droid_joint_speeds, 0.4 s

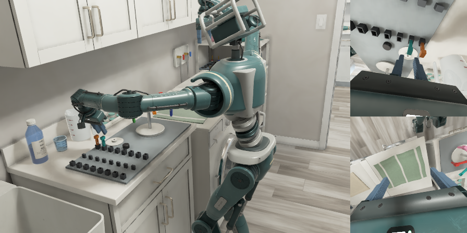R joints 164 53 -127 91 -49 116 -146, 345 -331 419, 0 0 -100, 0 100 0, 110. L joints 101 60 -107 72 123 -78 -78, 526 361 110, 4 -43 -90, 100 8 1, 26. Torso joints 420. Base. Camera -471 1254 680, 51 -77 -37, -85 -53 -6

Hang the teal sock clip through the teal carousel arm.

[0.00, 0.00, 0.00, 0.00, 0.00, 0.00, 0.00, 0.00, -0.06, -0.01, -0.09, 0.00, 0.04, 0.13, -0.07, 1.00, 0.000, 0.000, 0.000, 0.000]
